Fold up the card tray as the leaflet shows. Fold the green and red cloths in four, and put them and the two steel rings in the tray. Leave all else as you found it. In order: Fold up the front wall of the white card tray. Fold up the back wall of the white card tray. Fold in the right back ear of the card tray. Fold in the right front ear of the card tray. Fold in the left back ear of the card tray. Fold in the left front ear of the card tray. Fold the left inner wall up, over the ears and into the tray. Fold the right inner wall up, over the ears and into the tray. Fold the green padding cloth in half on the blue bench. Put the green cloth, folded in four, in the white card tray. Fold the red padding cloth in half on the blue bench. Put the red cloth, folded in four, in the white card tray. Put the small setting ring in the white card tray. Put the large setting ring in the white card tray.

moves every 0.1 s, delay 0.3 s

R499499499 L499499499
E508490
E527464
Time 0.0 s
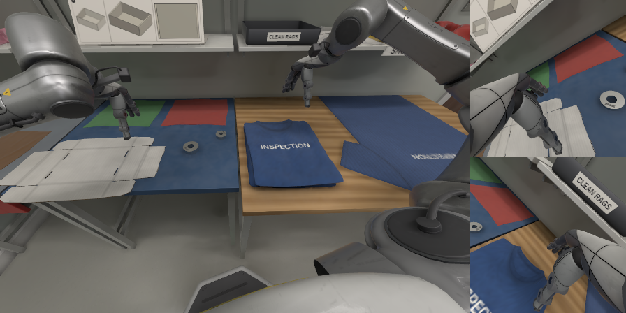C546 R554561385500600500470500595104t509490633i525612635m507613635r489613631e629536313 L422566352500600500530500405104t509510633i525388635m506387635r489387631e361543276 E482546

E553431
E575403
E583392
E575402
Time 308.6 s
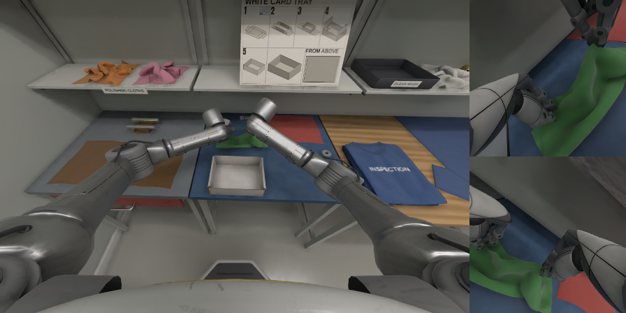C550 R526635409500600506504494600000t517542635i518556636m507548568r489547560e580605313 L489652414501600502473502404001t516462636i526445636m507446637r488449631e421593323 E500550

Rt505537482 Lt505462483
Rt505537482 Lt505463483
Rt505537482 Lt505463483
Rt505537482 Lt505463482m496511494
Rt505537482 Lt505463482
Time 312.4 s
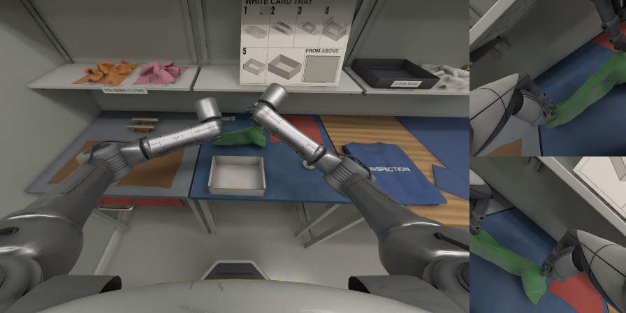C550 R526619400500600503493497600000t517542635i518556636m507548568r489547560e586602314 L480628397500600503503503400000t517459635i526447635m503449636r488449631e406589320 E500550

R502507488500499500500t505536482 L502509485500499501500t505464483
R502508488t505537482 L502510485500498501500t505465483
R502508488t505537482 L502511486t505465483
R502509488499500499500t505536482 L503511486499499501500t505465483
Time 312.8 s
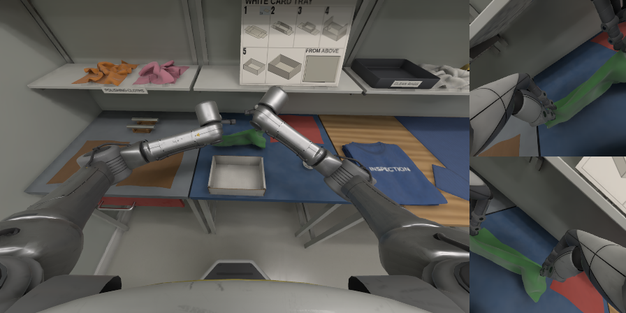C550 R526620398500600503493497600000t517542635i518556636m507548568r489547560e587604312 L480629394501600503504503400000t517459635i526447635m503449636r488449631e406592319 E500550

R502509489498500499500t505536482 L502511486498499501500t505465483
R501509489t505536482 L501511486498499500500t505465483
R502510489498500500500t505537482e504502496 L502511486498499500500t505465483
R502508492t505537482 L501509489498500500500t505465483
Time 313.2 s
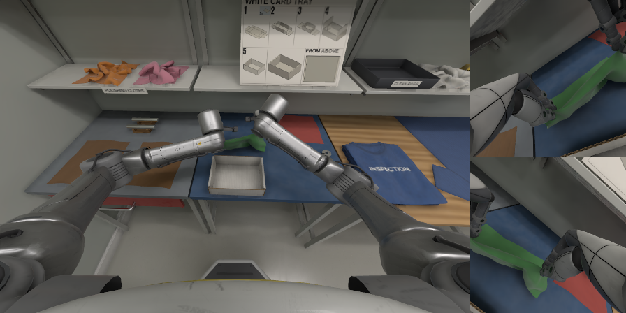C550 R527625393500600503492497600000t517542635i518556636m507548568r489547560e589607309 L482634388500600503507503400000t517459635i526447635m503449636r488449631e406596317 E500550

R501503496499500500500t505536482 Lt505465483
Rt505536482 Lt505465483
Rt505536482 Lt505465483
Rt505537482 Lt505465483
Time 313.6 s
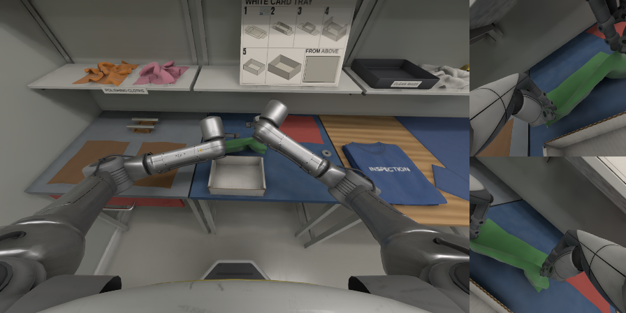C550 R527629389500600500492500600000t517542635i518556636m507548568r489547560e590609306 L483638382501600501508501400000t517459635i526447635m503449636r488449631e406599315 E500550

Rt505537482 L500500499t505465483
Rt505536482 Lt505465483
Rt505536482 Lt505465483
Rt505536482 Lt505465483
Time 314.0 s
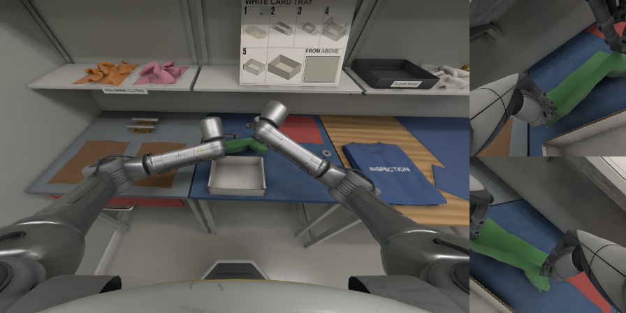C550 R527629389500600500492500600000t517542635i518556636m507548568r489547560e590609306 L483638382501600500508500400000t517459635i526447635m503449636r488449631e406599314 E500550

Rt505537482 Lt505465483
Rt505537482 Lt505465483
Rt505536482 Lt505465483
R501500504502500500500t505536482 L500500502501500501500t505465483
R501502513506499500500t505536482 L500501509503499501500t505465483
R501504520510498501500t505537482 L500502515505499501500t505465483
R501505523512498501500t505537483 L499502517507499501500t505465483e505498504
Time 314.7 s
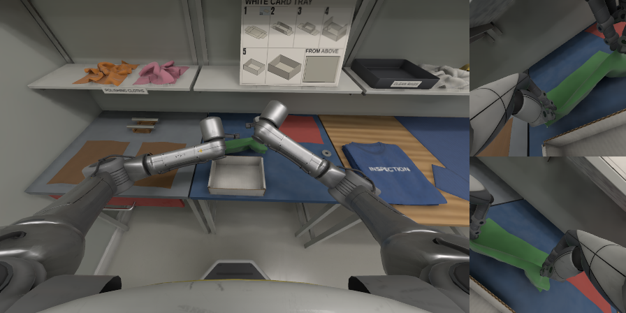C550 R527629389500600500492500600000t517542635i518556636m507548568r489547560e590609306 L483638382500600500508500400000t517459635i526447635m503449636r488449631e406599315 E500550

R500506523512499501500t505536482 L500502517507498501500t505465483
R500507523512499501500t505536482 L499502517507498500500t505465483
R500508522512498502500t505537482 L500504516507499501500t505465483
R500510521512498502500t505537482 L500506515507499501500t505465483
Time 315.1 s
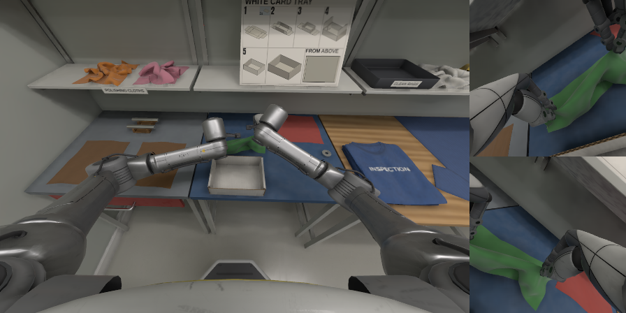C550 R527631397499599512490488599000t517542635i518556636m507548568r489547560e590610306 L483639388499600506510506401000t517459635i526447635m503449636r488449631e408599315 E500550

R501512521513499502500t505536482 L501508514507499501500t505465483
R501514520513499502500t505536482 L501509513508499501500t505465483
R501512516510499501500t505536482 L500508510507500501500t504465483
Rt505537482 L500505505t504465483
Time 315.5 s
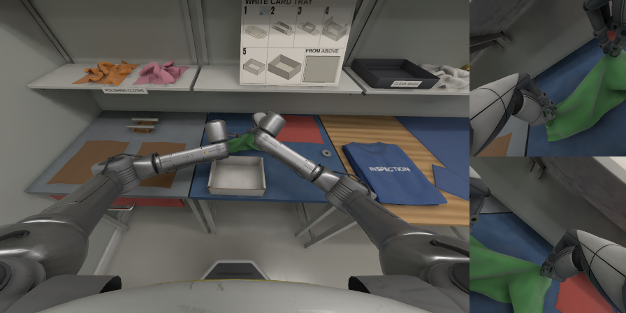C550 R526634407497596527488473595000t517542635i518556636m507548568r489547560e588612304 L483640396498599516512516402000t517459635i526447635m503449636r488449631e410599316 E500550

Rt505537482 L500501501501500500500t504465483
R501499499t505536482 L499500499t504465483
Rt505536482 Lt504465483
R501500500501500500500t505536482 L499500499t504465483
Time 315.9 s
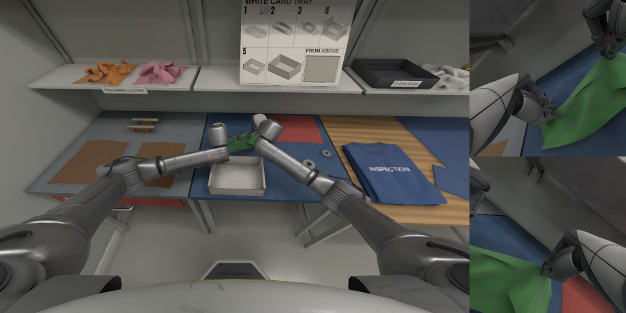C550 R526638414495592539487461591000t517542635i518556636m507548568r489547560e586616302 L483643400497597524513524404000t517459635i526447635m503449636r488449631e413601315 E500550

Rt505537482 Lt504465483
Rt505537483 Lt504465483
Rt505537482 Lt504465483
R500501499t505536482 L498501499t504465483
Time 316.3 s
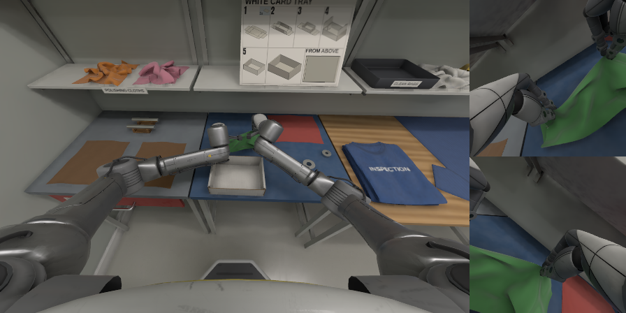C550 R526638414495592540487460591000t517542635i518556636m507548568r489547560e586616302 L483643400497597524513524404000t517459635i526447635m503449636r488449631e413602315 E500550

R497506499499501500500t505537482 L495504498t504465483
R495511500498501500500t505537482 L492507498t504465483
R493512500498500499500t505537482 L491509498t504465483
R493512499498500499500t505537482 L491508497t504465483e494500497
R493510497498500500500t505537482 L490507496t504465483
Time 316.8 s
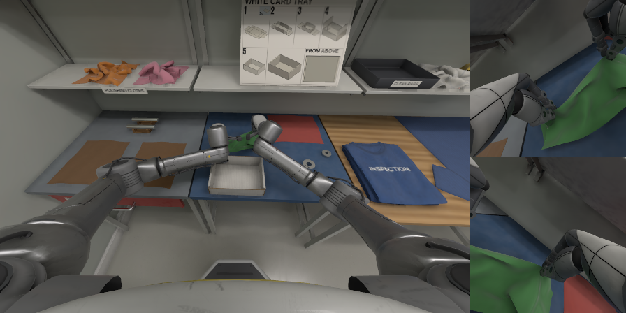C550 R525640414495592539488461591000t517542635i518556636m507548568r489547560e585616302 L482645400497597524513524404000t517459635i526447635m503449636r488449631e412602315 E500550

R492509496497500500500t505537482 L490505495t504465483
R491509495497500499500t505537482e493498505 L489505494499500500500t504465483
R490508495497500499500t505537482 L489505495t504465483
R491508495497500499500t505537482 L489505495t504465483
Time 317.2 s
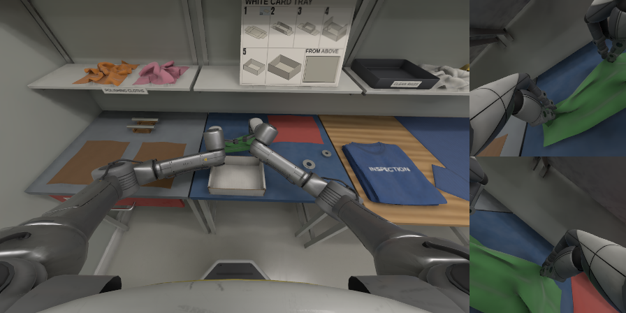C550 R522645414495593536487463592000t517542635i518556636m507548568r489547560e581617302 L479648399497597524513524404000t517459635i526447635m503449636r488449631e409603313 E500550

R492507495497500499500t505537482 L491504495499501500500t504465483
Rt505537482 Lt504465483
Rt505537482 L498501499t504465483
Rt505537482 L500500499500500501500t504465483
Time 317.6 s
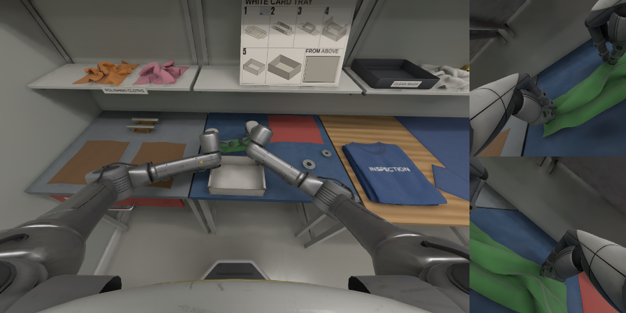C550 R518649412496595531487468594000t517542635i518556636m507548568r489547560e579617303 L475650397498597523513523404000t517459635i526447635m503449636r488449631e406604311 E500550

Rt505537482 L500500499t504465483
Rt505537482 Lt504465483
Rt505537482 Lt504465483
R500495498500501500500t505537482 L499496499499501500500t504465483
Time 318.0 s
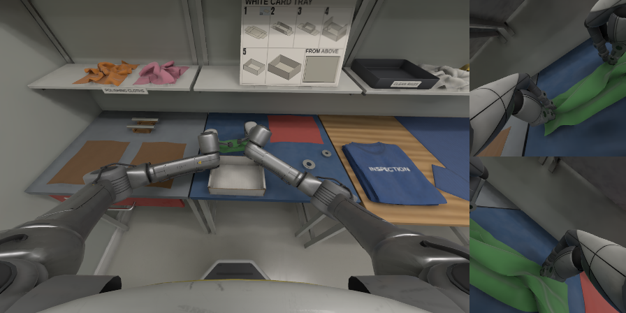C550 R517650411496595530487469594000t517542635i518556636m507548568r489547560e578617303 L474650397497597523513523404000t517459635i526447635m503449636r488449631e405604310 E500550

R500481494498502500500t505537482 L500487498498502500500t504465483
R500468490497503500500t505537482 L500478496498503500500t504465483
R500462488497503499500t505537482 L501475495498504500500t504465483e493485507
R499462488497503499500t505537482 L501475495497504500500t504465483e493484508
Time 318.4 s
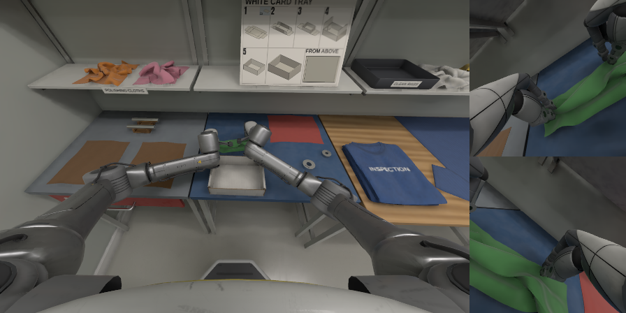C550 R517648411496595530488470595000t517542635i518556636m507548568r489547560e578617303 L474649397497598522513522403000t517458635i526447635m503449636r488449631e405603310 E500550

R499463488496503499500t505537482 L501474495497504500500t504465483e494485507
R499464487496503499500t505537482 L500475494498503500500t504465483e494487506
R500463485497504499500t505537482 L501475492498503500500t504465483
R500464483497504500500t505537482e499488511 L501476490498503500500t504465483
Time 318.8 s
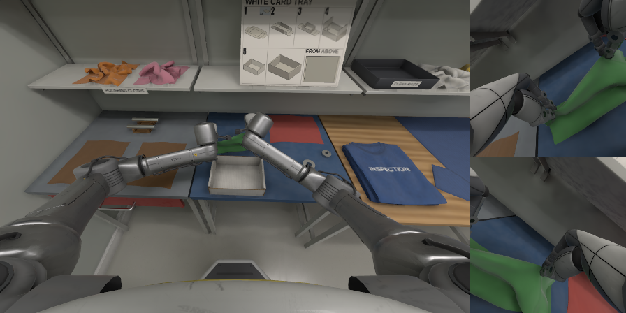C550 R517633406498596526492474596000t517542635i518556636m507548568r489547560e579614306 L474639395499598518507518402000t517458635i526447635m503449636r488449631e401598313 E500550

R499465482496503500500t505537482 L501476490498503500500t504465483
R499465482496503499500t505537482 L501477490498503500500t504465483
R499465482496503499500t505536482 L501477489498503500500t504465483
R499466481496502499500t505536482 L501477488t504465483
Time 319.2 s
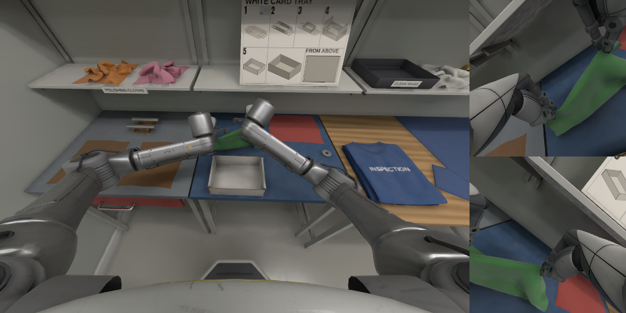C550 R517618400499598522497478597000t517542635i518556636m507548568r489547560e579610310 L474629392500599516503516401000t517458635i526447635m503449636r488449631e398593314 E500550

R500467478497502500500t505537482 L501478487t504465483
R501469475497501500500t505537482 L501479485t504465483e496490503
R501470475497500499500t505536482 L501480484t504465483
R500474478497500499500t505536482 L501483487t504465483
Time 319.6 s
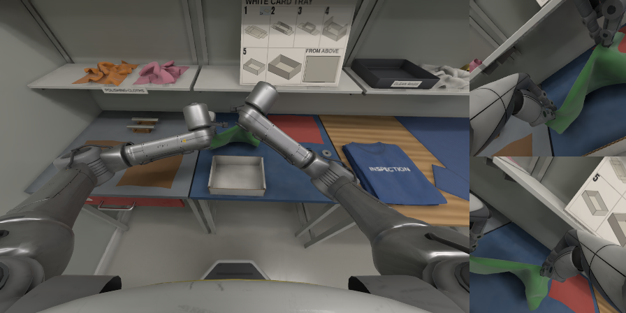C550 R516604392500599517500483599000t517542635i518556636m507548568r489547560e578606314 L475619387500599514500514401000t517458635i526447635m503449636r488449631e396588315 E500550

R500485487t505536482 L501491493t504465483
Rt505537482 L500497498t504465483
Rt505537482 Lt504465483
Rt505536482 Lt504465483
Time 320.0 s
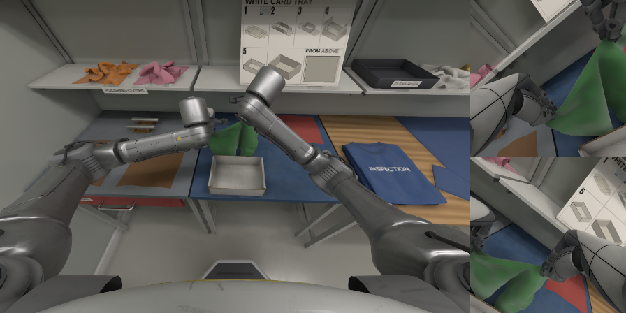C550 R516593383500599514500486599000t517542635i518556636m507548568r489547560e576603316 L475612382501599514500514401000t517458635i526447635m503449636r488449631e394585316 E500550

Rt505536482 Lt504465483
Rt505536482 Lt504465483
Rt505537482 Lt504465483
Rt505537482 Lt504465483
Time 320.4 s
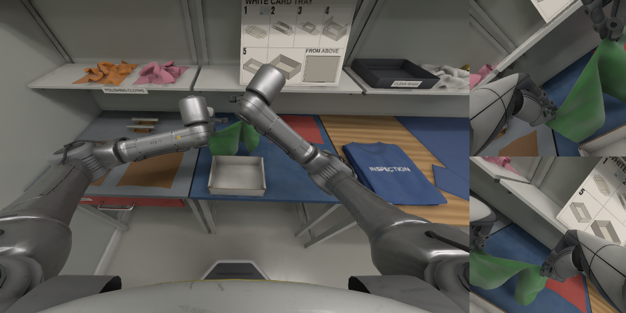C550 R516593382501599514500486599000t517542635i518556636m507548568r489547560e575602317 L475611382500599514500514401000t517458635i526447635m503449636r488449631e394585316 E500550

Rt505536482 Lt504465483
Rt505536482 Lt504465483
Rt505536482 Lt504465483
Rt505537482 Lt504465483
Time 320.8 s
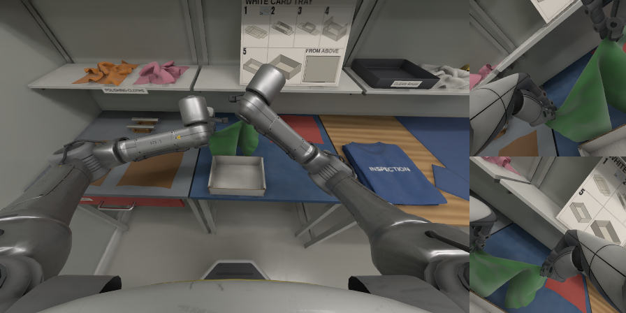C550 R516593382501599514500486599000t517542635i518556636m507548568r489547560e575602317 L475611382500599514500514401000t517458635i526447635m503449636r488449631e394585316 E500550

Rt505537482 Lt504465483
Rt505536482 Lt504465483
Rt505536482 Lt504465483
Rt505536482 Lt504465483
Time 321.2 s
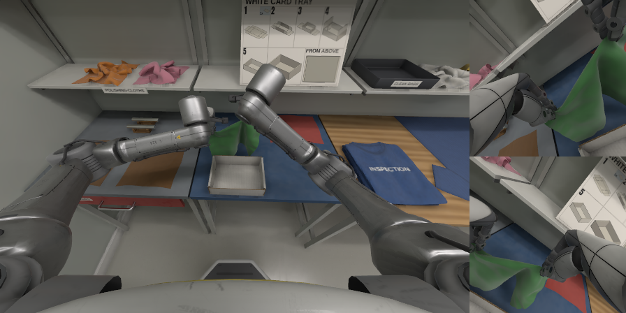C550 R516593382501599514500486599000t517542635i518556636m507548568r489547560e575602317 L475611382500599514500514401000t517458635i526447635m503449636r488449631e394585316 E500550

Rt505537482 Lt504465483
Rt505537482 Lt504465483
Rt505536482 Lt504465483
Rt505536482 Lt504465483
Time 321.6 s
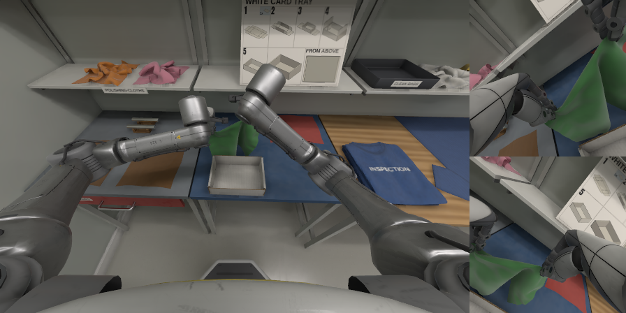C550 R516593382501599514500486599000t517542635i518556636m507548568r489547560e575602317 L475611382500599514500514401000t517458635i526447635m503449636r488449631e394585316 E500550

Rt505536482 Lt504465483
Rt505537482 Lt504465483
Rt505537482 Lt504465483
Rt505536482 Lt504465483
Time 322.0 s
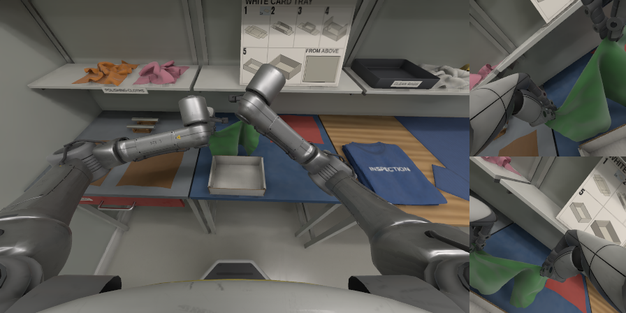C550 R516593382501599514500486599000t517542635i518556636m507548568r489547560e575602317 L475611382500599514500514401000t517458635i526447635m503449636r488449631e394585316 E500550

Rt505536482 Lt504465483
Rt505536482 Lt504465483
Rt505537482 Lt504465483
Rt505537482 Lt504465483
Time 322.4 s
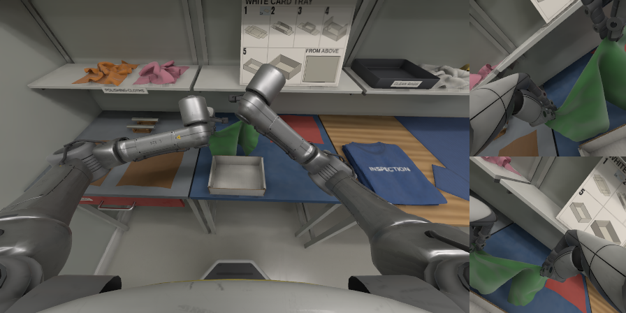C550 R516593382501599514500486599000t517542635i518556636m507548568r489547560e575602317 L475611382500599514500514401000t517458635i526447635m503449636r488449631e394585316 E500550

Rt505536482 Lt504465483
Rt505536482 Lt504465483
Rt505536482 Lt504465483
Rt505537482 Lt504465483
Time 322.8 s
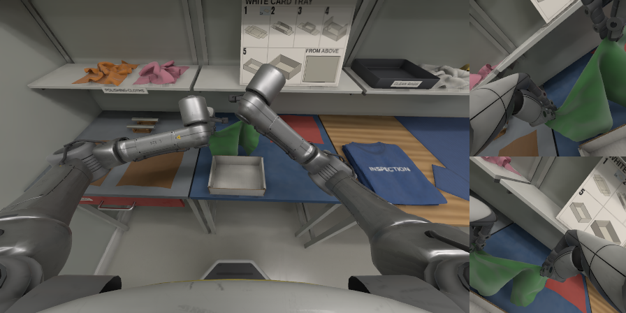C550 R516593382501599514500486599000t517542635i518556636m507548568r489547560e575602317 L475611382500599514500514401000t517458635i526447635m503449636r488449631e394585316 E500550

Rt505537482 Lt504465483
Rt505536482 Lt504465483
R505501505502500500500t505536482 L503502503501501500500t504465483
R511505514506500500500t505536482 L509504509503501500500t504465483
R514509520508500500500t505537482 L512507514505500501500t504465483
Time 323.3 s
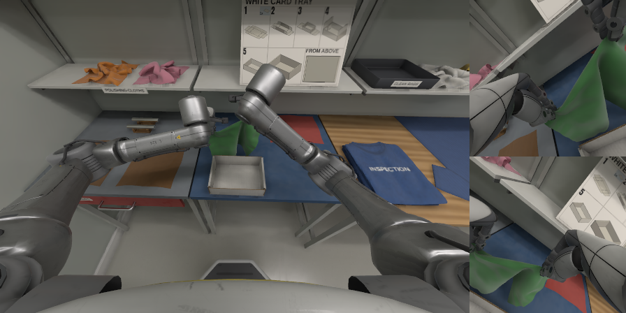C550 R516593382501599514500486599000t517542635i518556636m507548568r489547560e575602317 L475611382500599514500514401000t517458635i526447635m503449636r488449631e394585316 E500550

R513513521509500501500t505537482e518506491 L512509516506500501500t504465483
R508518519509500501500t505536482 L508511515506500500500t504465483
R502521516509500500500t505536482 L502514513506500500500t504465483
R498523514508500500500t505536482 L499517511506500500500t504465483
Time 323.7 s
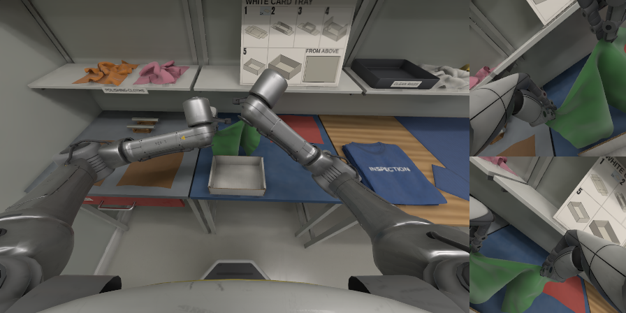C550 R519595386501598519500481598000t517542635i518556636m507548568r489547560e579603315 L478612384501599516499516401000t517458635i526447635m503449636r488449631e397586318 E500550

R497525514508500501500t505536483 L498518511506500500500t504465483
R498524515508500501500t505536483 L498518511506500500500t504465483e501509495
R498524516508500500500t505536482 L498518511506500500500t504465483e501508495
R497523517507500500500t505536482 L497518511506500500500t504465483
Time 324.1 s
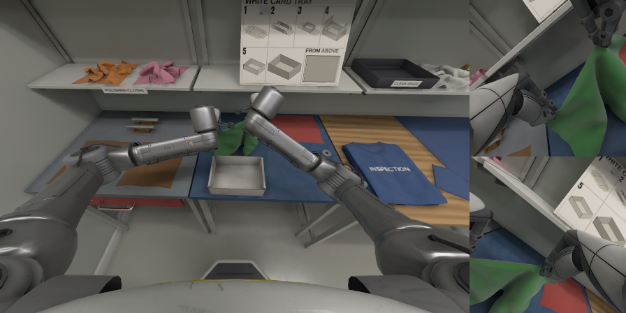C550 R521604396501595531500469595000t517542635i518556636m507548568r489547560e582607311 L480618392500597525499525403000t517458635i526447635m503449636r488449631e400590317 E500550

R497522518505500501500t505537482 L497517512506500499500t504465483
R497520519505500501500t505537483 L497516512505500499500t504465483
R497520520505500500500t505537483 L497516512505500500500t504465483
R497520520505499500500t505536482 L498515512505501500500t504465483
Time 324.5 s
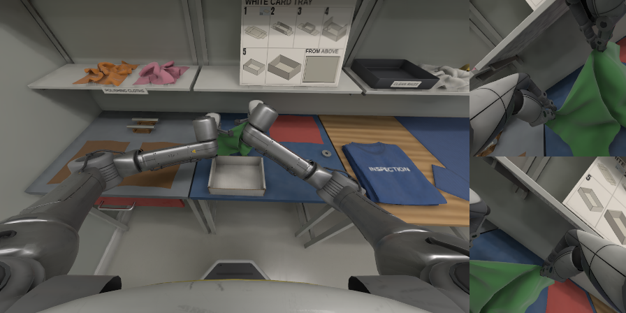C550 R520614403501592540500460592000t517542635i518556636m507548568r489547560e582612307 L479627397500595533500533405000t517458635i526447635m503449636r488449631e400594315 E500550

R498520520505499500500t505536482 L497515512505501500500t504465483
R498519521504500500500t505536482e490499504 L497514514504500500500t504465483
R497516523504500501500t505536482e488496507 L498512516504500500500t504465483
R497513525t505537482e486494509 L498509518503500500500t504465483
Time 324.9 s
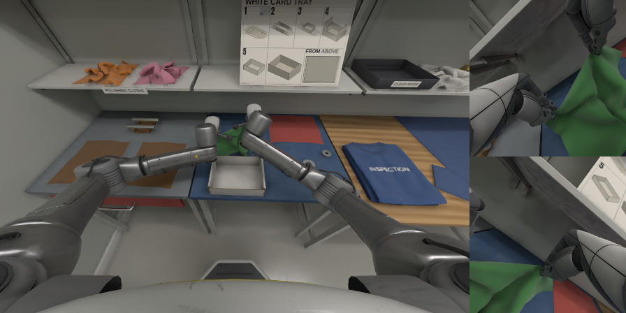C550 R518623412501589546500454589000t517542635i518556636m507548568r489547560e579613307 L478634403500592539499539408000t517458635i526447635m503449636r488449631e402598313 E500550

R498512525502500500500t505537482e484493510 L497505519502500499500t504465483
R498510526502500500500t505537482e482490512 L498502519502500499500t504465483
R499509526t505537482 L498502520502500500500t504465483
R499508526502500500500t505537482 L498502520t504465483e512495508
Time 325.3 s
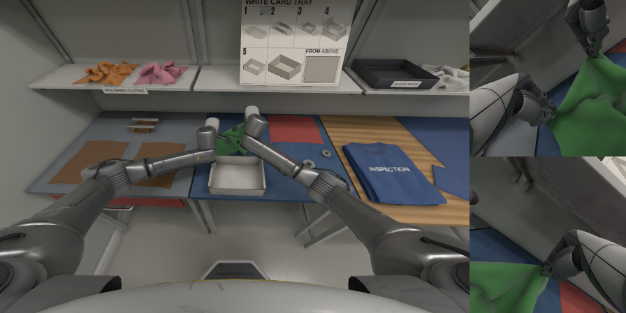C550 R517630423501587549500451587000t517542635i518556636m507548568r489547560e574612309 L477639411500590543499543410000t517458635i526447635m503449636r488449631e405601313 E500550

R498509526t505537482 L498502520502500500500t504465483e513495509
R499509526502500500500t505537482 L499501520t504465483
R499508526t505537482 L498502520t504465483
R499506519t505537482 L498500515501500500500t504465483
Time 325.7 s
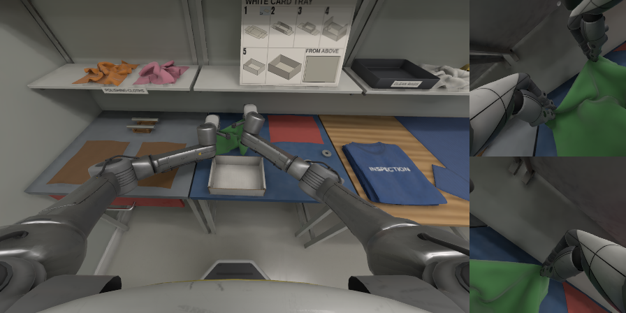C550 R517634433501586551500449586000t517542635i518556636m507548568r489547560e567608314 L476641418500589545499545411000t517458635i526447635m503449636r488449631e409600315 E500550

Rt505537482 L499499506t504465483
Rt505537482 Lt504465483
Rt505537482 Lt504465483
Rt505537482 Lt504465483
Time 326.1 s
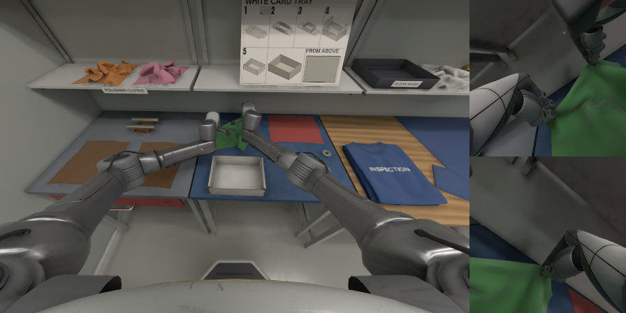C550 R516638445501585552500448585000t517542635i518556636m507548568r489547560e556601319 L475643428501589546499546411000t517458635i526447635m503449636r488449631e414598318 E500550

Rt505537482 Lt504465483
R500502497t505537482 L499501497t504465483
R498506494499500500500t505537482 L497504493t504465483
R497510492498500500500t505537482 L495506491499500500500t504465483
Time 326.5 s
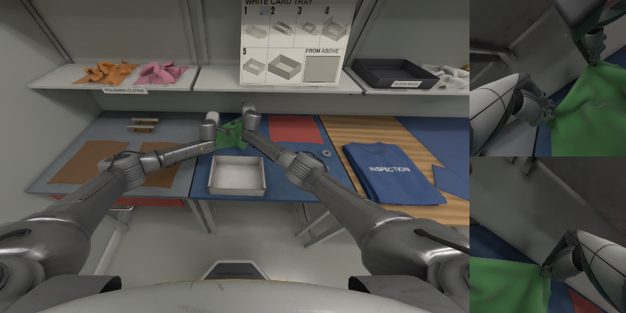C550 R516638446501585552500448585000t517542635i518556636m507548568r489547560e555601319 L475642428501588547499547412000t517458635i526447635m503449636r488449631e414598318 E500550

R496511491498500500500t505537482 L495507491t504465483
R496511491498500500500t505537482 L495507491499500500500t504465483
R497511491498500500500t505537482 L495507491498500500500t504465483
R497510491498500500500t505537482 L496507491t504465483
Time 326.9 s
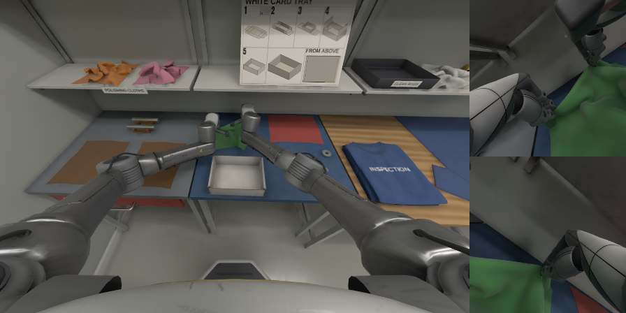C550 R515640444501586551500449586000t517542635i518556636m507548568r489547560e555602318 L475644427500588547499547412000t517458635i526447635m503449636r488449631e413600316 E500550

R497510491498500500500t505537482 L496507491499500500500t504465483
R498508493498500500500t505537482 L497505493t504465483
R499503496t505537482 L498501496t504465483
Rt505537482 Lt504465483
